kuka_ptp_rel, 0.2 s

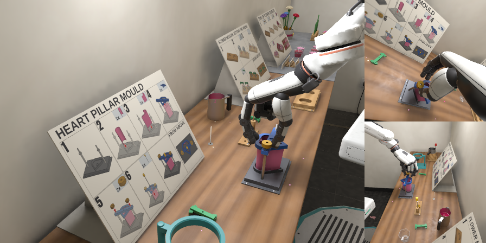R joints -72 7 118 -62 60 82, 323 444 135, -1 -1 -100, 100 4 -1, 35, tips 16 35 177, 33 91 178, 9 92 178, -14 57 93, -30 56 83. Torso joints 427. Base. Camera 26 1139 560, 56 -69 -46, -77 -63 0

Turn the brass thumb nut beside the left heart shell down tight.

PTP_REL {A1 -0.41, A2 1.29, A3 -1.59, A4 0.06, A5 0.56, A6 -0.17}
GRIP(23.3)
SET_thumb({thumb_x 1.9, thumb_y 2.8, thumb_z -0.5})
SET_little({little_x -0.4, little_y -1.1, little_z 0.4})
SET_base({forward -0.2, left -0.4, turn_left 0.01})
